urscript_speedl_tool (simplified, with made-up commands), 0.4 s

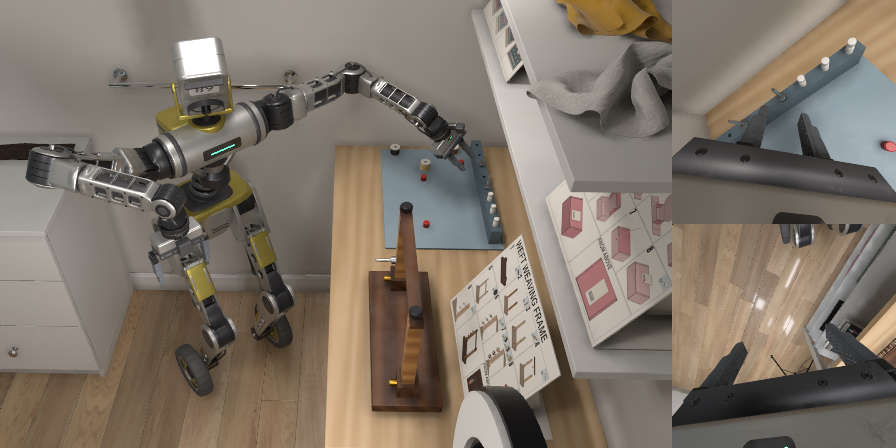R -365 1165 1098, 0 100 0, 79 0 61, 110. L 402 1267 1643, 67 74 -11, -61 46 -65, 41. Base. Camera 1437, 0 68 73, 100 0 0

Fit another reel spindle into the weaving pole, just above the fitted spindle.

right: speedl(in_tool([0.000, 0.000, 0.000, 0.00, 0.00, 0.00]), a=5)
right: rq_move(0)
left: speedl(in_tool([-0.083, -0.156, 0.056, -0.10, 0.04, -0.86]), a=5)
left: rq_move(159)
set_base([0.000, 0.000, 0.000])
